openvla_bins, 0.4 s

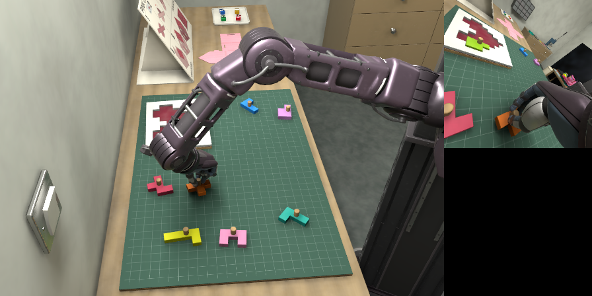R -58 78 1027, 1 74 67, 59 -54 60, 6, tips 13 28 104, 20 47 106, 5 48 106, -8 34 53, -17 33 48. Base. Camera 788, -1 -74 -67

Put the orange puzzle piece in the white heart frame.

113 77 141 127 94 97 0 128 128 128 128 128 128 128 128 128 128 128 128 128 128 128 128 128 128
